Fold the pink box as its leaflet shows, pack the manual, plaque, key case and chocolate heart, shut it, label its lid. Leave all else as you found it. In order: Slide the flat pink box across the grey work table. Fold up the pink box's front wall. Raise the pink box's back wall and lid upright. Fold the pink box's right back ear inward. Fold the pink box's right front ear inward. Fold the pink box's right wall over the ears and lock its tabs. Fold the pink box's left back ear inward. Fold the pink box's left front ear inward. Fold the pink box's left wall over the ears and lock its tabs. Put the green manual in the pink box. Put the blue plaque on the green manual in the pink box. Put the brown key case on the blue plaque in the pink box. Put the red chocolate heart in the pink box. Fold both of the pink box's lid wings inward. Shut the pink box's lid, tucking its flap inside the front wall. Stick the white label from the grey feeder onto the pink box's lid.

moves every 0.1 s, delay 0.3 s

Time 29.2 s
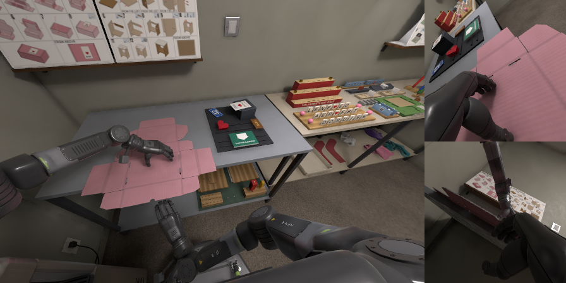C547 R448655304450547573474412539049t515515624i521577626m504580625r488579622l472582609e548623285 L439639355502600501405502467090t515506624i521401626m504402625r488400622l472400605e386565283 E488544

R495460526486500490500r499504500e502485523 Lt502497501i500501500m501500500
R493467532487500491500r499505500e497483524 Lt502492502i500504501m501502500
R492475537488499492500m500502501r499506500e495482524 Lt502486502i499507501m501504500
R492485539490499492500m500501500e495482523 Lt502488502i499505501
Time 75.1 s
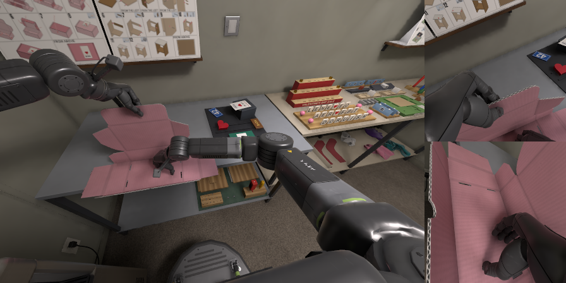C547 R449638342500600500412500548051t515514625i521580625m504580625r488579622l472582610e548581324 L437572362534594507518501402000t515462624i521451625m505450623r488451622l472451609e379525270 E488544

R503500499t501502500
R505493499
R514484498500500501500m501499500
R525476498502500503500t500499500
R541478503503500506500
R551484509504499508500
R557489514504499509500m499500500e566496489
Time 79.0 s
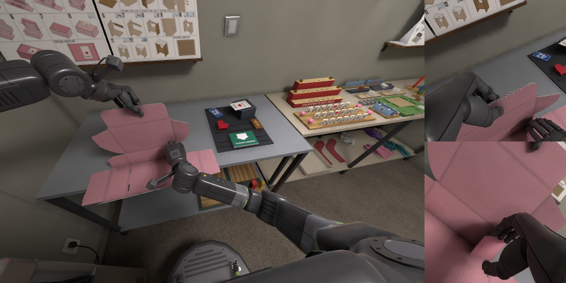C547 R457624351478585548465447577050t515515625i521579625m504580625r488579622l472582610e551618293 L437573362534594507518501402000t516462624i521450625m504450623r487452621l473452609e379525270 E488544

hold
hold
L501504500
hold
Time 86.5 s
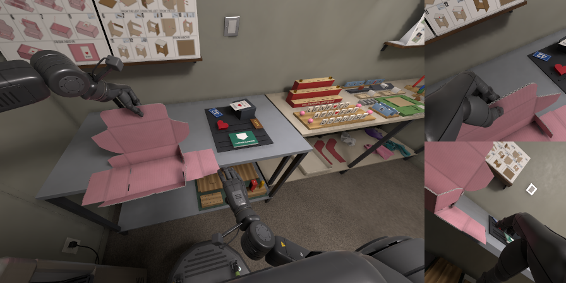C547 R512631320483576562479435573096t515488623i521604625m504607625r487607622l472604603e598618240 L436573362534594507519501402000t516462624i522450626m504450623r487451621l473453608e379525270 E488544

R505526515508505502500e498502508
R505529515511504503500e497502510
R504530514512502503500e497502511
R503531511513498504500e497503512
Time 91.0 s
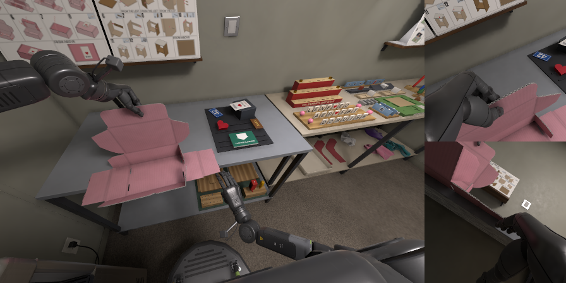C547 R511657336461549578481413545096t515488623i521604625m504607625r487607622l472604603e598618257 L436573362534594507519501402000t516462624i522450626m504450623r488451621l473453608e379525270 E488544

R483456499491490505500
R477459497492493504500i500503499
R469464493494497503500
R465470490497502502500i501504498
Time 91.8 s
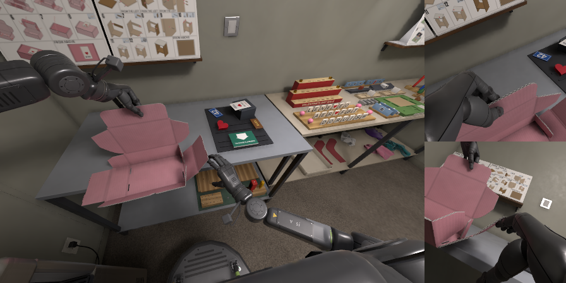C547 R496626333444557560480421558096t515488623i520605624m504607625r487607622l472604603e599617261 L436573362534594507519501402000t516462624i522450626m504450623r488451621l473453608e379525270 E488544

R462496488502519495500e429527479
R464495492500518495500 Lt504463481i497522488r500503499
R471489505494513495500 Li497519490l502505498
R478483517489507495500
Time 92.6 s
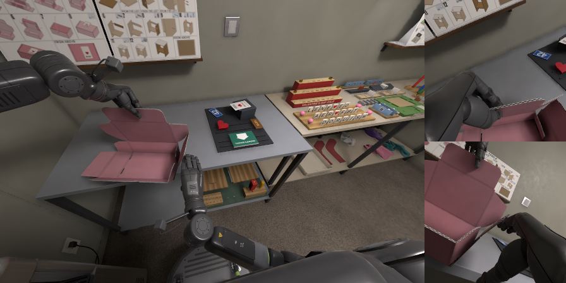C547 R473619331476565572498426567096t515488623i516606624m503607625r487607622l472604603e554632255 L435573362533594507517501401000t511466625i521456623m504450623r487447623l472446610e379525270 E488544

R480501503489484493500i504501500e495494529 Lm501504498
R482505502489483492500 Lt508462480
R482510503487486489500i508499501 Lt508461479m501506497r501507497l500501500
R481514504485488488500i511497501
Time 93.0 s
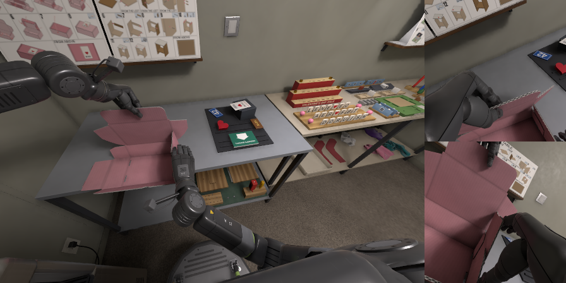C547 R465616337474576560486436575096t515488623i518607623m504607625r487607622l472604603e547630265 L435573363533594507518501402000t512464624i521453625m504449623r487448622l474450609e379525270 E488544

R483513502488491490500i514495503
Ri515495503
Ri515495503
R494506499497496496500i516495502
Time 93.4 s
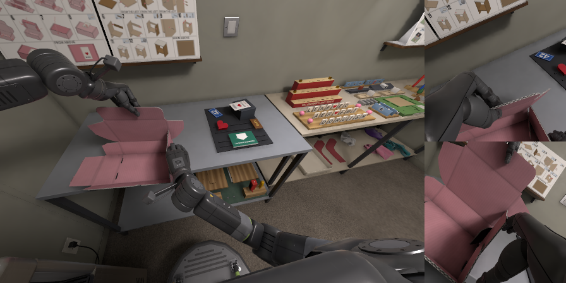C547 R460618338475586544470450581096t515488623i512609622m502607625r487607622l472604603e543628273 L434572363531595508518503402000t511464624i520453624m504449623r486447622l474448609e378525270 E488544

Ri517494502
Ri517494502
Ri516495502
Ri515494502
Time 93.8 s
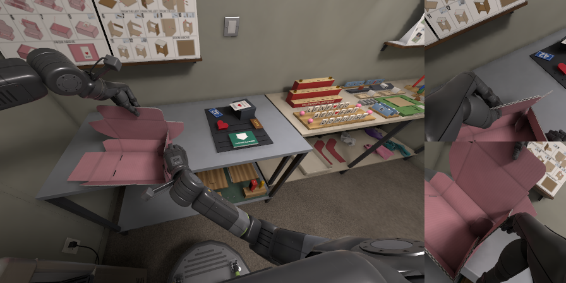C547 R460618338476587542469452582096t515488623i515607623m503607625r487607622l472604603e543628273 L434572363531595508518503402000t510464624i520454624m504449623r486447623l474447610e378525270 E488544

Ri515492502
Ri516492502
Ri514493502
Ri511496501
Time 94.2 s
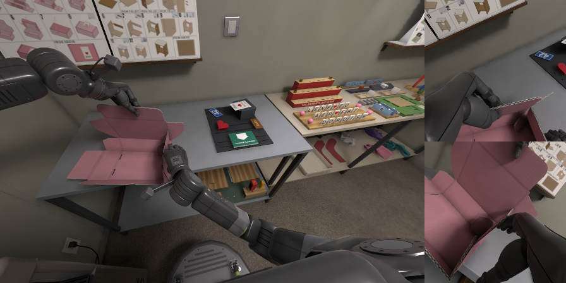C547 R460619338476588542468452582096t515488623i519602625m504607625r487607622l472604603e543628273 L434572363531595508517503402000t510464624i520454624m504450623r486447623l474447610e379525270 E488544

Ri510498500 Lr502508497l499505499
Ri508503498
Ri507505498
Ri506509498 Lr502508497
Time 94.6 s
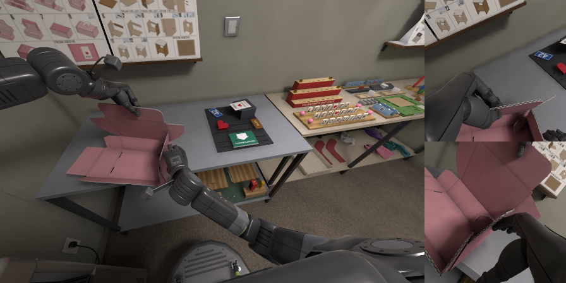C547 R459619338477588541467454582096t515488623i525592628m504607625r487607622l472604603e543628274 L435572363531595508517503401000t510465624i520455624m504450623r486447623l474446610e379525270 E488544

Ri508509498
Ri507509498
Ri506508498 Lr501508497
hold
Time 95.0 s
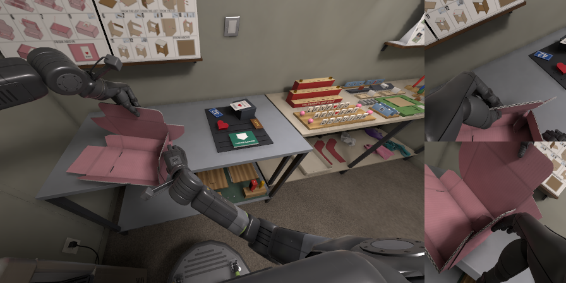C547 R459620337477589540466454582096t515488623i526591627m504607625r487607622l472604603e543628274 L435572363531595508517502401000t509465624i520456624m504450623r487446623l474445610e379525270 E488544

Ri505509498
Ri504509498
Ri503509498
Ri502509498
Ri501510498
Ri501510498
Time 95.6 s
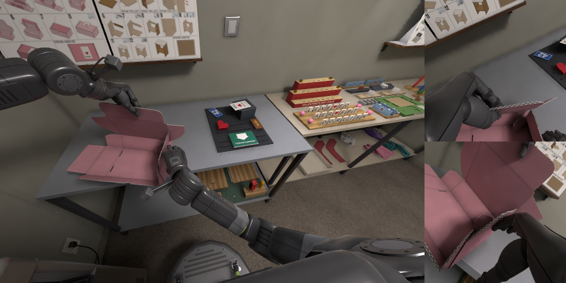C547 R459620337477589540465454582096t515488623i525592627m504607625r487607622l472604603e543628274 L435572363531595508517502401000t509465624i520456623m504450623r486446623l475444611e379525270 E488544

Ri500510498
R501499502i500509498
R506499504i500509498e508498509 L506506499
R510499505500500500500e514497513 L506505499
R513500505i502508498e517497514 L506504500
R516500504e518498510 L505503500
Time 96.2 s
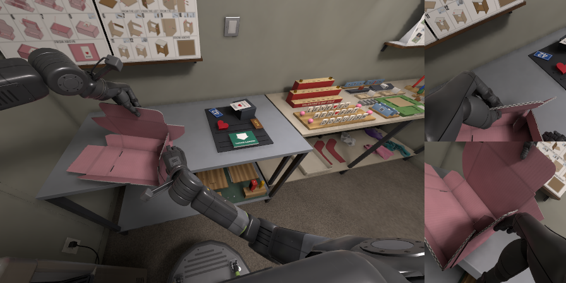C547 R459620337477589539464455582096t515488623i520595627m504607625r487607622l472604603e544627275 L435572363532595508517502401000t510465624i520456624m504450623r487446623l475445610e379525270 E488544

R521499503 L504503500
R524498502i502503499e523498505 L503502500t509460479i498519489l498502499
R526498501e526497506
R526498501i500499500e526497504 Lt507460479i498522488m500506497r501504498
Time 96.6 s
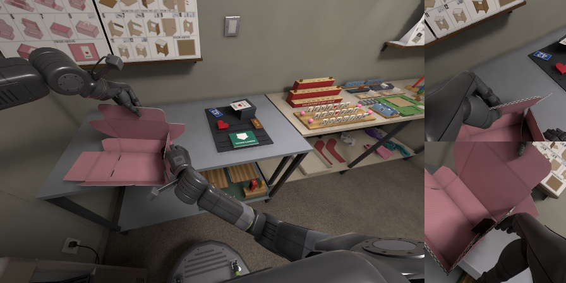C547 R464620338477589539464454582096t515488623i521601625m504607625r487607622l472604603e551627278 L436572362533594507518501402000t511464624i520454624m504450623r487449622l474449610e379524270 E488544

R526498500i500497501e524498500
R521498500i500499500
R512498500i499503499 Lm501506497l500500501
Ri499505499
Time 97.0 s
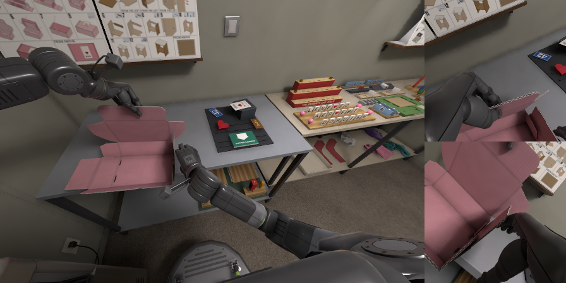C547 R472619338477589540464454582096t515488623i522602625m504607625r487607622l472604603e559626279 L436572362533594507518501402000t512464624i521453624m504450623r487449622l474449609e379525270 E488544

hold
Ri500502500 Lr501503499l500502499
hold
Lt506461479
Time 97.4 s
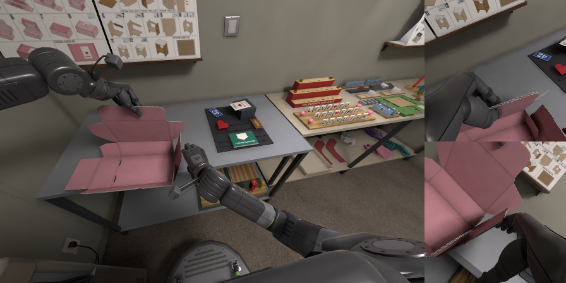C547 R477619338477589539464455582096t515488623i521605624m504607625r487607622l472604603e563626279 L436572362534594507519501402000t511464624i521453625m504450623r487449621l474449610e379525270 E488544

hold
R502500500
Li497523487l501500500
hold
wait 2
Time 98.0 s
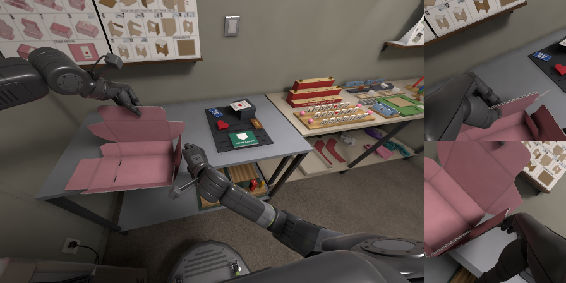C547 R477619338477589539464455582096t515488623i521606624m504607625r487607622l472604603e564626279 L436572362534594507519501402000t511464624i521453624m504450623r487449622l474449609e379525270 E488544

hold
hold
hold
hold
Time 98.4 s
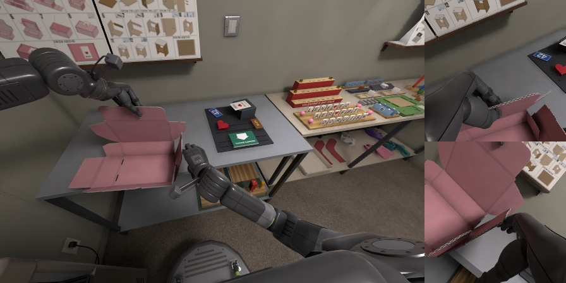C547 R477619338477589539464455582096t515488623i521606624m504607625r487607622l472604603e564626279 L436572362534594507519501402000t511464624i521453624m504450623r487448622l475448609e379525270 E488544

Lt505461480l501501499
hold
hold
Ll500499500
hold
hold
Lr500503499l498501499
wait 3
Lt505461480i497524486m501507496r501504499l501500500
hold
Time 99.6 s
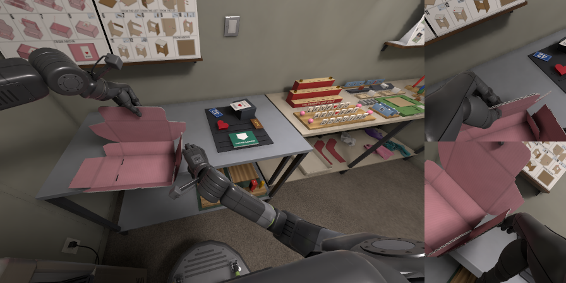C547 R477619338477589539464455582096t515488623i521606624m504607625r487607622l472604603e564626279 L436572362534594507519501402000t510464624i521453624m504450623r487448622l474447609e379525270 E488544

hold
Lt504461480l499500500
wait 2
R507501494 L500502500
R512503489502500502500 L498502500
R512506487506501506500 L495503499
R507506488510502510500 L494503499
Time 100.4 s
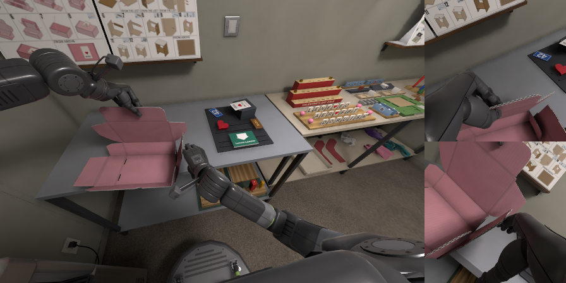C547 R477619338477589539464455582096t515488623i521606624m504607625r487607622l472604603e564626279 L436572362534594507519500402000t510464624i521454624m504450623r487448623l473447609e379525270 E488544

R502507488512502512500 L493503499
R500507488512502512500 L493503500
R500507489512501512500 L493503500
R500507489512502513500 L493503500r501506498l501501500
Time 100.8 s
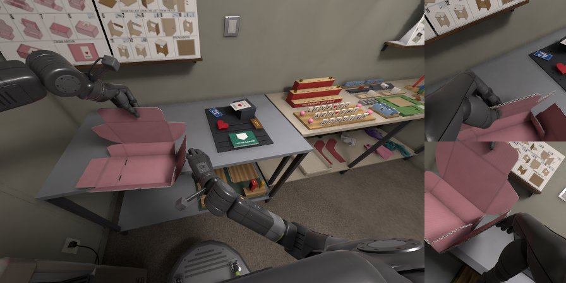C547 R480621333469581550472442577096t515488623i521606624m504607625r487607622l472604603e572628267 L433573362534594507518500402000t510464624i521454624m504450623r487447623l473447609e378526269 E488544

R500507489513502513500e503502461 L494503500
R499507489512501512500e499502464 L495503500
R499505493508500507500
hold
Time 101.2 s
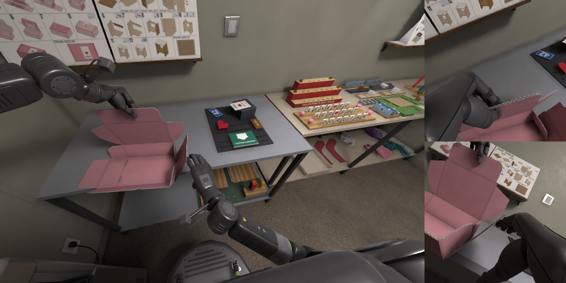C547 R480623329458565563485427566096t515488623i521606624m504607625r487607622l472604603e574630251 L431574362534594507518501402000t510464624i521454624m504450623r487448623l474447609e377527268 E488544

L498503501
hold
hold
hold
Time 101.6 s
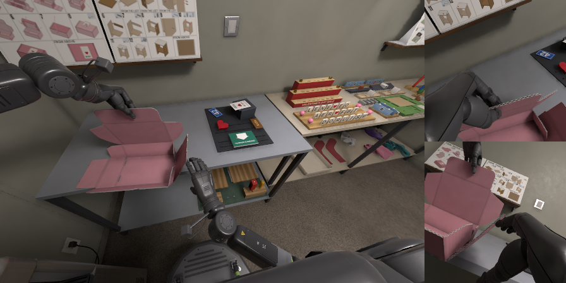C547 R479624327454558567489421561096t515488623i521606624m504607625r487607622l472604603e574630246 L430574362534594507518501402000t510464624i521454624m504450623r487448623l474447609e376527268 E488544

hold
R499499501 Lt504461480m501506497r501507497l501502499
hold
hold
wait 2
